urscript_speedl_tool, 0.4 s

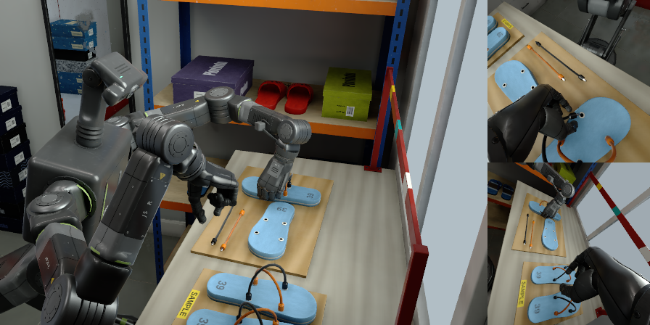R -51 511 780, 0 100 1, 73 0 69, 11, tips 15 29 124, 15 65 125, 6 44 74, -10 40 66, -21 39 60. L 92 723 1227, 4 87 50, 54 -43 72, 10, tips 15 -29 124, 15 -65 125, 6 -43 74, -10 -40 66, -22 -39 60. Base. Camera 766, 1 45 89, 100 -3 0

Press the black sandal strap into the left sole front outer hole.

speedl(in_tool([0.000, 0.000, 0.000, 0.00, 0.00, 0.00]), a=5) # right
rq_move(227) # right
set_thumb([0.000, 0.000, 0.000]) # right
set_index([0.000, 0.000, 0.000]) # right
set_middle([0.000, 0.000, 0.000]) # right
set_ring([0.000, 0.000, 0.000]) # right
set_little([0.000, 0.000, 0.000]) # right
speedl(in_tool([0.000, 0.000, 0.000, 0.00, 0.00, 0.00]), a=5) # left
rq_move(247) # left
set_thumb([0.000, -0.012, -0.001]) # left
set_index([0.000, 0.009, -0.001]) # left
set_middle([0.000, 0.000, 0.000]) # left
set_ring([0.000, 0.000, 0.000]) # left
set_little([0.000, 0.000, 0.000]) # left
set_base([0.000, 0.000, 0.000])
